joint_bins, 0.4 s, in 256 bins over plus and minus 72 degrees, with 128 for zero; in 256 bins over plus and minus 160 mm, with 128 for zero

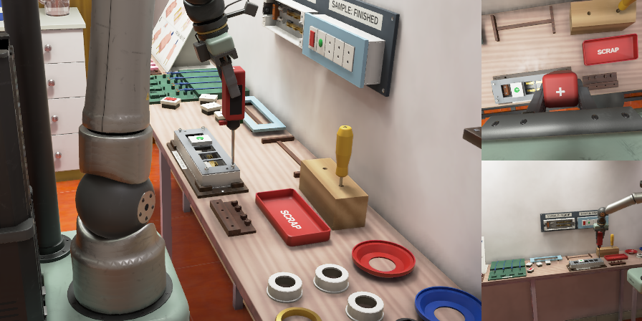R joints -48 5 11 109 -20 58 71, 327 350 232, 32 -2 -95, -3 -100 1, 42. Torso joints 413. Base. Camera -53 -848 619, 29 87 -40, 95 -31 3

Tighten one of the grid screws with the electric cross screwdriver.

128 128 128 128 128 128 128 66 128 128 128 128
